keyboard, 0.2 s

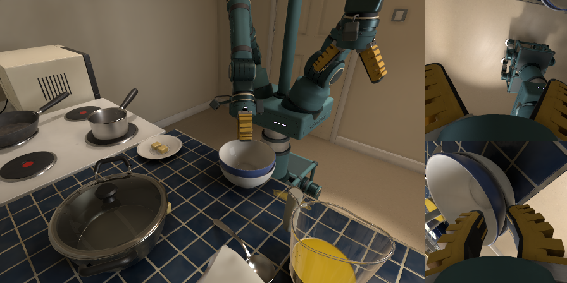R 83 359 614, 1 81 -58, -1 58 81, 26. L 297 168 555, 0 100 0, -72 0 70, 85. Camera 456, -1 51 86, 100 2 0

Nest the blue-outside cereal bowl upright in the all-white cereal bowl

R> r17 w12 x2 L> x1
